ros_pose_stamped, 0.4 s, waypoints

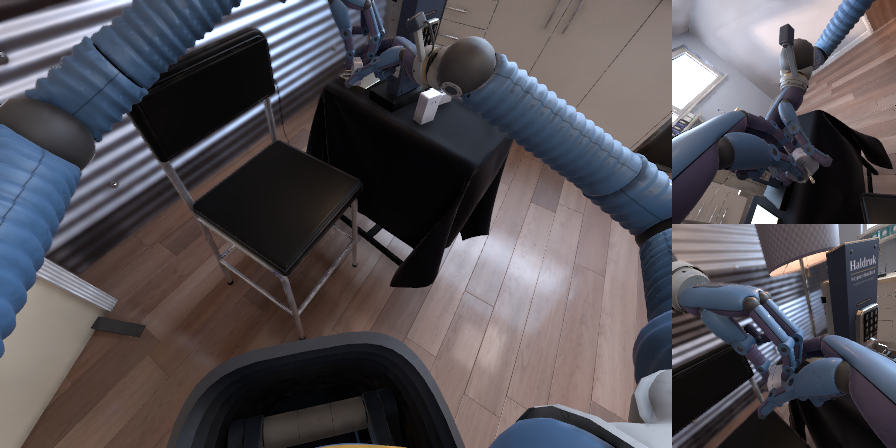R 735 -178 955, 35 80 -48, 93 -35 10, 50, tips 14 10 145, 24 75 143, 6 76 143, -9 36 58. L 743 -178 978, -2 -22 -98, 22 95 -22, 19, tips 15 -27 145, 23 -62 142, 6 -60 142, -9 -32 66. Camera 145 -19 1248, 56 -13 -82, -18 -98 3
right_pose: {position: {x: 0.7349, y: -0.1777, z: 0.9545}, orientation: {x: -0.694, y: -0.511, z: -0.441, w: 0.252}}
right_gripper: {position: 0.0504}
right_thumb: {thumb_x: 0.0140, thumb_y: 0.0100, thumb_z: 0.1447}
right_index: {index_x: 0.0238, index_y: 0.0751, index_z: 0.1426}
right_middle: {middle_x: 0.0060, middle_y: 0.0755, middle_z: 0.1427}
right_ring: {ring_x: -0.0087, ring_y: 0.0360, ring_z: 0.0575}
left_pose: {position: {x: 0.7428, y: -0.1783, z: 0.9777}, orientation: {x: 0.111, y: 0.988, z: -0.111, w: 0.001}}
left_gripper: {position: 0.0190}
left_thumb: {thumb_x: 0.0152, thumb_y: -0.0270, thumb_z: 0.1450}
left_index: {index_x: 0.0233, index_y: -0.0621, index_z: 0.1423}
left_middle: {middle_x: 0.0062, middle_y: -0.0599, middle_z: 0.1421}
left_ring: {ring_x: -0.0085, ring_y: -0.0317, ring_z: 0.0664}

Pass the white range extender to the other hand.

right_pose: {position: {x: 0.7347, y: -0.1772, z: 0.9557}, orientation: {x: -0.694, y: -0.511, z: -0.441, w: 0.251}}
right_gripper: {position: 0.0474}
right_thumb: {thumb_x: 0.0134, thumb_y: 0.0098, thumb_z: 0.1447}
right_index: {index_x: 0.0238, index_y: 0.0762, index_z: 0.1426}
right_middle: {middle_x: 0.0060, middle_y: 0.0765, middle_z: 0.1427}
right_ring: {ring_x: -0.0087, ring_y: 0.0360, ring_z: 0.0574}
left_pose: {position: {x: 0.7428, y: -0.1789, z: 0.9755}, orientation: {x: 0.111, y: 0.988, z: -0.110, w: 0.001}}
left_gripper: {position: 0.0040}
left_thumb: {thumb_x: 0.0161, thumb_y: -0.0496, thumb_z: 0.1430}
left_index: {index_x: 0.0214, index_y: -0.0488, index_z: 0.1377}
left_middle: {middle_x: 0.0060, middle_y: -0.0467, middle_z: 0.1361}
left_ring: {ring_x: -0.0086, ring_y: -0.0336, ring_z: 0.0602}
